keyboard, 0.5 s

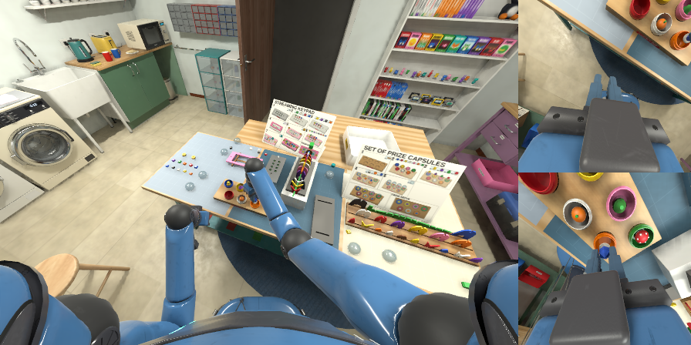R -21 721 468, -1 100 0, 77 0 63, 19. L -228 664 324, 1 91 41, 100 -1 0, 14. Base. Head 0 49. Camera 1630, 0 75 66, 100 0 0

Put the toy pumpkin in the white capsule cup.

R> f27 w1 x2
